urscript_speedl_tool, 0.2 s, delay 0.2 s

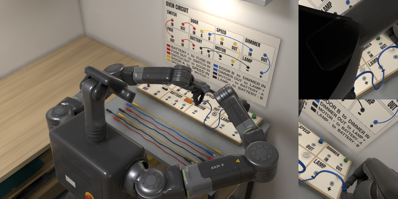R 298 1032 1066, 1 100 0, 67 -1 74, 0, tips 14 36 125, 16 57 126, 6 44 67, -10 42 59, -21 41 53. L 163 1010 1147, -1 100 1, -67 0 -74, 0, tips 14 -37 125, 16 -58 126, 7 -44 66, -10 -42 59, -21 -40 53. Base. Camera 1186, -3 65 76, 100 5 0

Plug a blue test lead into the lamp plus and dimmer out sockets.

speedl(in_tool([-0.007, 0.154, 0.008, 0.02, 0.70, -0.03]), a=5) # right
rq_move(255) # right
set_thumb([0.000, 0.000, 0.000]) # right
set_index([0.000, 0.000, 0.000]) # right
set_middle([0.000, 0.000, 0.000]) # right
set_ring([0.000, 0.000, 0.000]) # right
set_little([0.000, 0.000, 0.000]) # right
speedl(in_tool([0.170, -0.075, 0.032, -0.02, 0.67, -0.01]), a=5) # left
rq_move(255) # left
set_thumb([-0.002, -0.011, -0.005]) # left
set_index([0.003, 0.010, -0.008]) # left
set_middle([0.000, 0.000, 0.000]) # left
set_ring([0.000, 0.000, -0.007]) # left
set_little([0.000, 0.000, 0.000]) # left
set_base([0.000, 0.000, 0.00])
